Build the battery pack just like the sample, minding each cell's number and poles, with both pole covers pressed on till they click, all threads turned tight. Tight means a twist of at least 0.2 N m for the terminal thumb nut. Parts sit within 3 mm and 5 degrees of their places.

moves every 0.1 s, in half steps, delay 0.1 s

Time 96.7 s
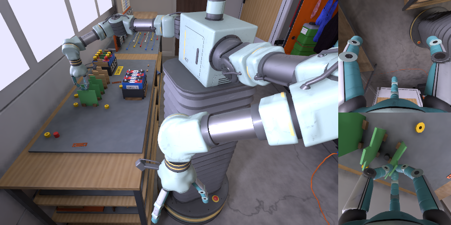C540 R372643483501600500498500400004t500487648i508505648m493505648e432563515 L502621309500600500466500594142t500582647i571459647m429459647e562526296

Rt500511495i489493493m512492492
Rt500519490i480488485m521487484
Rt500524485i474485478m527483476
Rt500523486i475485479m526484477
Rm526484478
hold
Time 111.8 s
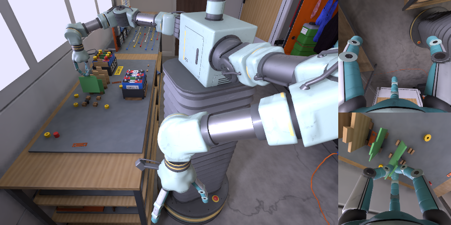C540 R373624501500600500499500400000t500489646i506504645m495504646e439550528 L502621310500600500466500594142t500582647i571459647m429459647e562526296

R599384527508500499500
R627414536511500499500
R645446543511500499500
R653472545514500498500
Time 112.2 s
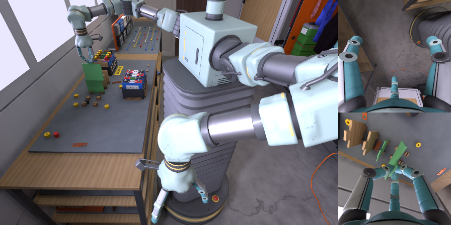C540 R391606506499600506499506400000t500489646i506504645m495504646e450541542 L502621310500600500466500594142t500582647i571459647m429459647e562526296

R658488546514500498500
R660494545514500498500
R660498545514500498500
R656504544514500498500
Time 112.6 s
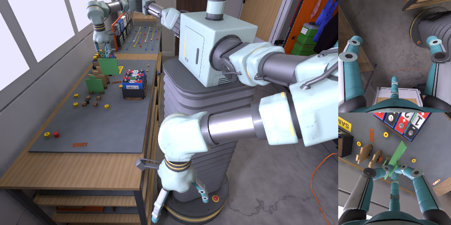C540 R412604512499599512499512401000t500489646i506504645m495504646e465544557 L502621310500600500466500594142t500582647i571459647m429459647e562526296

R650510542512500497500
R630520536511502499500
R597528529
R562532518506500499500
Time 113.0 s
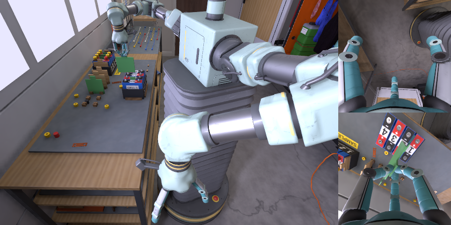C540 R435606519499598518499518402000t500489646i506504645m495504646e477554565 L502621310500600500466500594142t500582647i571459647m429459647e561526296

R533526510
R515518504
R504510501
hold
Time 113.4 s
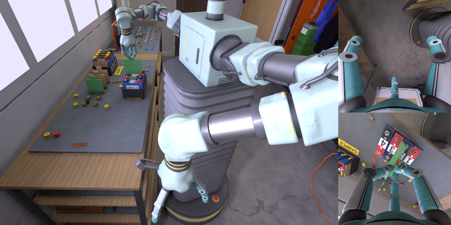C540 R440611520500598520499520402000t500489646i506504645m495504646e480556567 L502621310500600500466500594142t500582647i571459647m429459647e561526296

hold
R504498501
hold
hold
